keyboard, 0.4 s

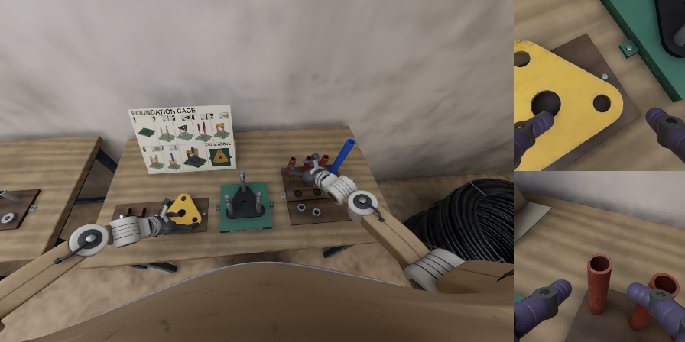R 169 629 435, -32 56 77, 92 0 39, 48, tips 0 -32 146, 0 32 146. L -267 702 234, 31 85 42, 90 -12 -42, 80, tips 0 49 146, 0 -48 146. Base. Head -5 57. Camera 774, 0 84 54, 100 0 0

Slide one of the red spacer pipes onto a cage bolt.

R> a11 f19 w25 e1 x18 thumb 0 10 -1 index 0 -14 -2
